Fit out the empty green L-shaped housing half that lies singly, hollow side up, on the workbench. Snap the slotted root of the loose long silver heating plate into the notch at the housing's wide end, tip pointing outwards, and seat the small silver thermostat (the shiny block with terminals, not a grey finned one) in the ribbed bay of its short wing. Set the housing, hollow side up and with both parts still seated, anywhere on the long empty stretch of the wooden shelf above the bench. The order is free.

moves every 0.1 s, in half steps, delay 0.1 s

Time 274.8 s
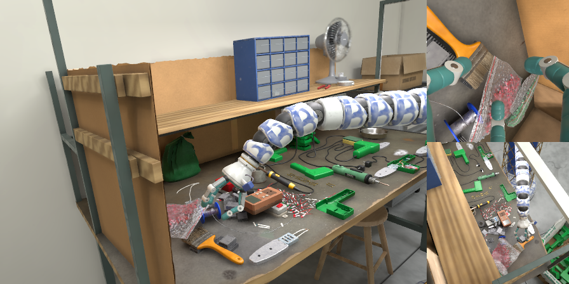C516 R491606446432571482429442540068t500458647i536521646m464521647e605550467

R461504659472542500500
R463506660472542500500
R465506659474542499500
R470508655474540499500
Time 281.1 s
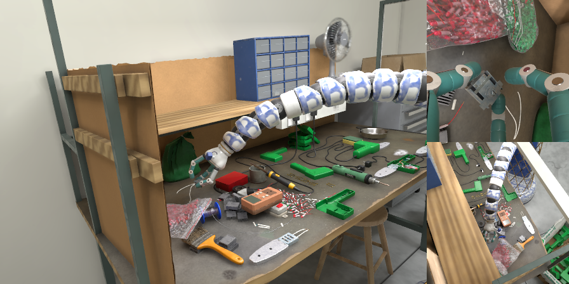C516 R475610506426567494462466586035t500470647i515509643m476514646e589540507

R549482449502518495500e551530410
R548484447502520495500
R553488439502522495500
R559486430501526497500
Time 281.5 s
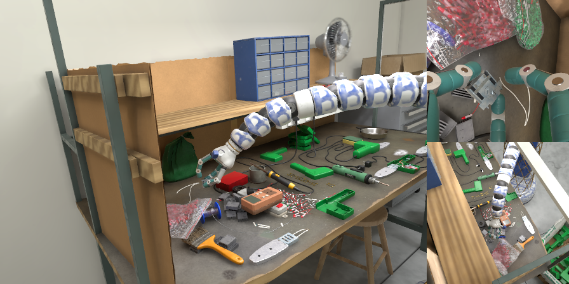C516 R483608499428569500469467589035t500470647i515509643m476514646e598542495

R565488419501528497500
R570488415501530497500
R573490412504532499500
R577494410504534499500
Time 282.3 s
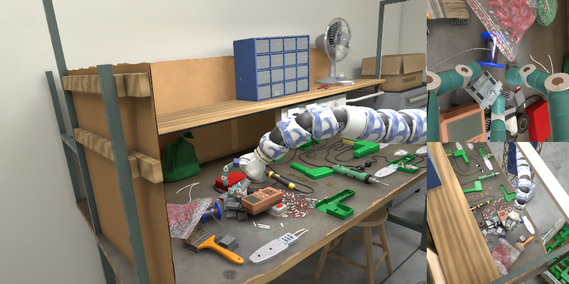C516 R507606472434571525500467594035t500470647i515509643m476514646e619562465

R601560405505540507500
R588582423504536505500
R568592444504528505500e532578445
R546592465501520504500e524562463
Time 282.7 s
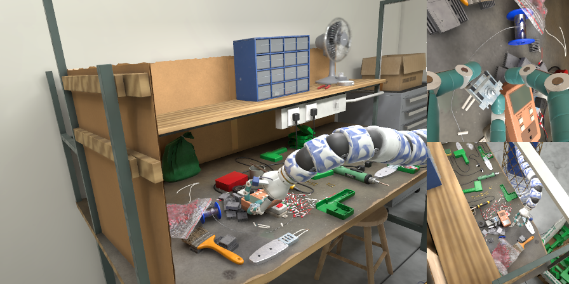C516 R522616457438568540521466592035t500470647i515509643m476514646e628576453

R530582482e518540474
R516566492e512520480
R509544495500502500500e508510488
R505524496e503504492
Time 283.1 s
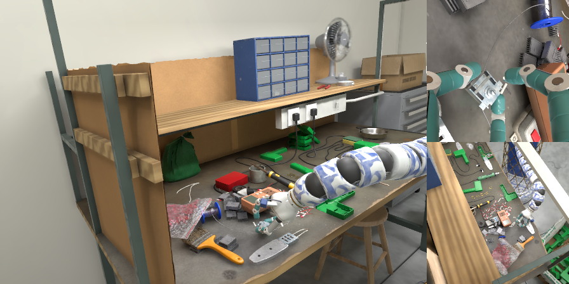C516 R527629454440567544528465590035t500470647i515509643m476514646e631584447

hold
Rm505490497
R503500501
hold
hold
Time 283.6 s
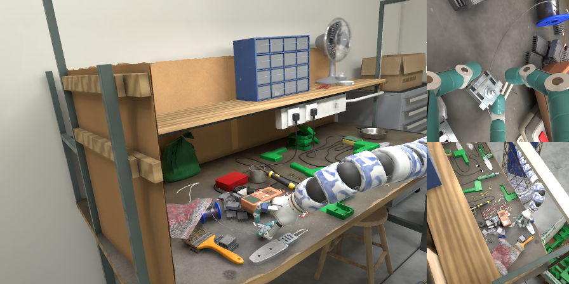C516 R527632454440567544528465590035t500470647i515509643m475514646e632585447

hold
R501498502
hold
hold
R501498502
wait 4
R503502501
R503504501
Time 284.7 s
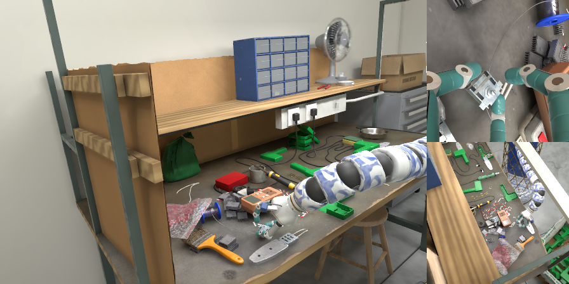C516 R527632454440567544528465590035t500470647i515509643m475514646e631585447

R502506499
R502506499
R502508499
R503508501
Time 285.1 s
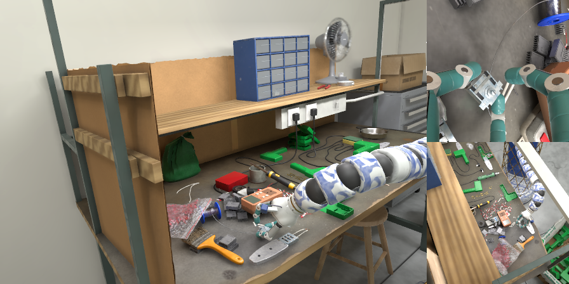C516 R527633454440567544528465590035t500470647i515509643m475514646e631586447

R503508501
R503506501
R502498499
hold
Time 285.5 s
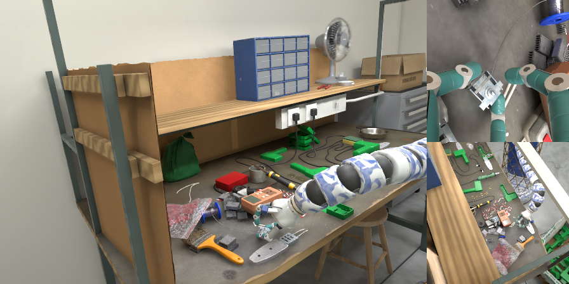C516 R527634454440566544528466590035t500470646i515509643m476515646e632586447

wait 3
R501498502
Rt500507498m504494499
Rt500502500m501498500
Rt500499500i501501500m499501500
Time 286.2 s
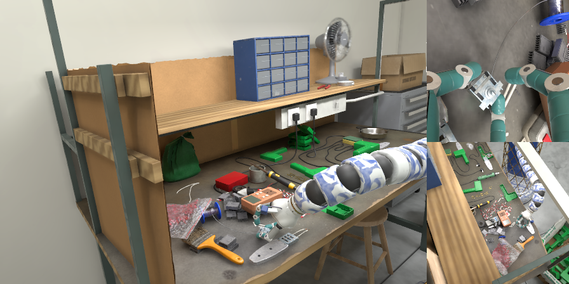C516 R527634454440567544528465590035t500470646i515509643m475515646e631586447

Rt500496500i503502501m497501500
Rt500496500i504502501m497502500
Rt500496500i503502500m497501500
Rm499500500
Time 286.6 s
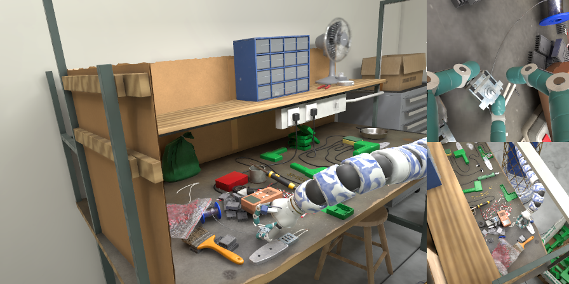C516 R527634454440567544528465590040t500467647i518510643m473516646e631586447

hold
Rt500496500i508504501m497501500
Rt500495500i510506503m497502500
R502496499t500492500i512507503m494503500
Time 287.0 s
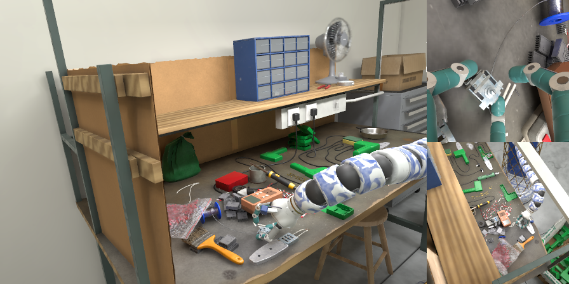C516 R527634454440567544528465590045t500465646i520512643m471517646e631586447

R502494499t500497500i509505502
R502490499i506504501
R504478500500496496500i504502500
R507468497503490490500t500501500i502501500
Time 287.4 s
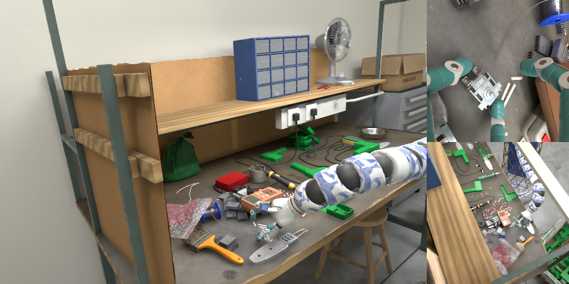C516 R527633454440567544528465590062t500459646i532519646m466519647e631586447

R507462497504482483500
R506464498504476477500t500501500i499499500m502499500e497436499
R504470500504468471500i500500501m501500500
R506474498505462468500t500501500i499500500
